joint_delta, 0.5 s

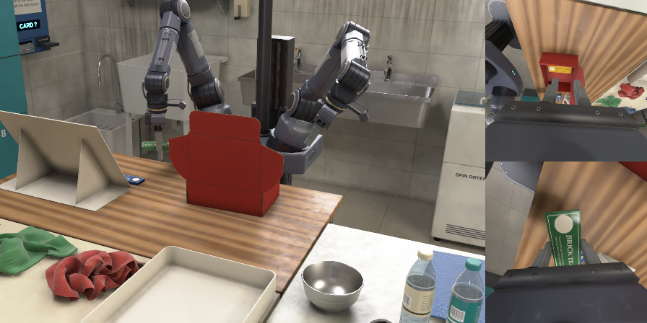R joints -18 17 -19 118 -20 48 71, 380 -235 119, 0 -1 -100, 85 53 0, 55. L joints 33 23 17 73 2 87 -105, 476 342 254, 2 -48 -87, 100 5 0, 30. Torso joints 486. Base. Camera 1903 727 751, -86 -36 -36, -39 92 2

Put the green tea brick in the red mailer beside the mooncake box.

R470597580409510529384495 B500500500
